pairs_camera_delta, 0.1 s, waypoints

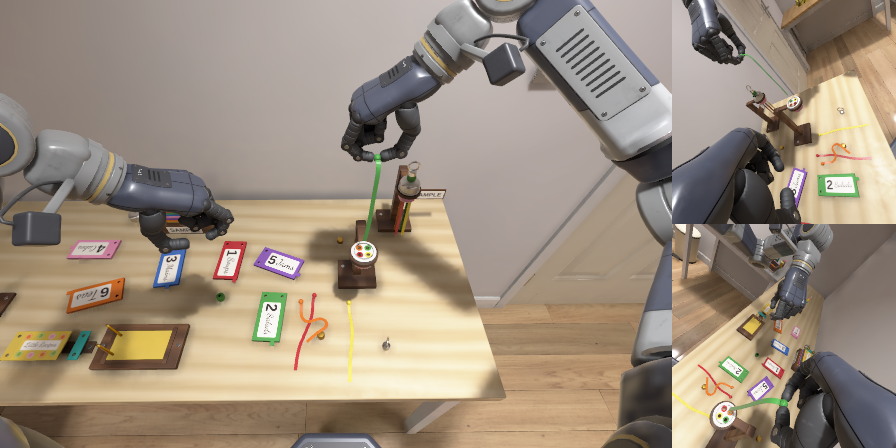R 57 -90 448, 0 65 76, -100 1 -1, 1, tips 17 35 106, 19 56 107, 7 45 65, -10 41 58, -22 41 52. L -196 27 449, 0 65 76, -90 33 -27, 11, tips 17 -29 106, 18 -65 108, 6 -43 75, -10 -40 66, -22 -39 59. Base. Head 0 49. Camera 656, 0 -65 -76

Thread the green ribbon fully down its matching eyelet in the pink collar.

R: position x=-1 y=+0 z=+0 rotation rx=+0.1 ry=+0.3 rz=+0.3 grip=-1 thumb thumb_x=+0 thumb_y=+4 thumb_z=-1 index index_x=+1 index_y=-3 index_z=-1 ring ring_x=+0 ring_y=+0 ring_z=+0 little little_x=+1 little_y=-1 little_z=+1 | L: position x=+1 y=+0 z=+0 rotation rx=-0.2 ry=-0.7 rz=-0.1 grip=+1 thumb thumb_x=+0 thumb_y=+0 thumb_z=+0 index index_x=+0 index_y=+0 index_z=+0 middle middle_x=+0 middle_y=+0 middle_z=+0 ring ring_x=+0 ring_y=-1 ring_z=-1 little little_x=+0 little_y=+0 little_z=+1 | base forward=+0 left=+0 turn_left=+0.0 | head pan=+0.7 tilt=+0.1
